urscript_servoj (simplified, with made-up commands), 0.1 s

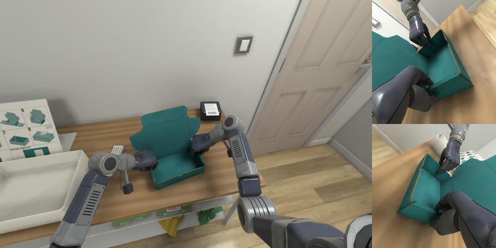R joints 6 35 -5 68 46 -95 -90, 532 -104 45, 15 10 -98, -5 99 10, 0, tips 11 39 123, 17 56 123, 7 45 62, -10 43 56, -22 41 51. L joints 55 24 -67 98 48 -69 -49, 478 111 44, 20 -2 -98, -46 88 -11, 0, tips 9 -40 122, 17 -57 124, 7 -45 62, -10 -43 56, -22 -42 51. Torso joints 592. Base. Camera 111 -8 658, 72 -7 -69, -10 -99 0
right: servoj([0.1109, 0.6059, -0.0788, 1.1881, 0.8030, -1.6665, -1.5732])
right: rq_move(255)
right: set_thumb([0.011, 0.039, 0.123])
right: set_index([0.017, 0.056, 0.123])
right: set_middle([0.007, 0.045, 0.062])
right: set_ring([-0.010, 0.043, 0.056])
right: set_little([-0.022, 0.041, 0.051])
left: servoj([0.9571, 0.4146, -1.1730, 1.7102, 0.8327, -1.2094, -0.8527])
left: rq_move(255)
left: set_thumb([0.009, -0.040, 0.122])
left: set_index([0.017, -0.057, 0.124])
left: set_middle([0.007, -0.045, 0.062])
left: set_ring([-0.010, -0.043, 0.056])
left: set_little([-0.022, -0.042, 0.051])
set_torso([0.592])
set_base([0.000, 0.000, 0.0000])

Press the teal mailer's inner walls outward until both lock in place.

right: servoj([0.1061, 0.6085, -0.0834, 1.1708, 0.8005, -1.6580, -1.5795])
right: set_thumb([0.018, 0.063, 0.113])
right: set_index([0.019, 0.041, 0.116])
right: set_middle([0.007, 0.045, 0.063])
right: set_ring([-0.011, 0.042, 0.056])
right: set_little([-0.021, 0.041, 0.051])
left: servoj([0.9265, 0.4291, -1.1764, 1.6918, 0.8242, -1.2119, -0.8297])
left: set_thumb([0.017, -0.061, 0.114])
left: set_index([0.019, -0.040, 0.116])
left: set_middle([0.006, -0.044, 0.063])
left: set_ring([-0.010, -0.042, 0.056])
set_base([0.000, 0.000, 0.0001])
